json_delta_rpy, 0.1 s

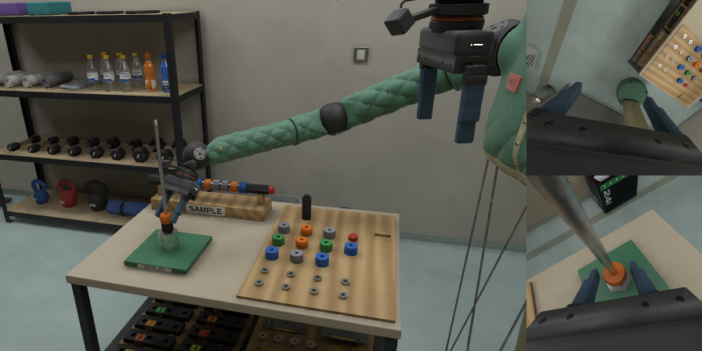R 1077 -179 909, 45 54 -71, 77 -64 0, 54. L 574 445 1343, 0 0 -100, 0 -100 0, 110. Base. Camera 861 1014 1503, -6 -93 -37, -100 7 -2

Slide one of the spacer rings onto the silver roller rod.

{"right": {"position": {"x": -2.2, "y": -2.4, "z": 0.6}}}
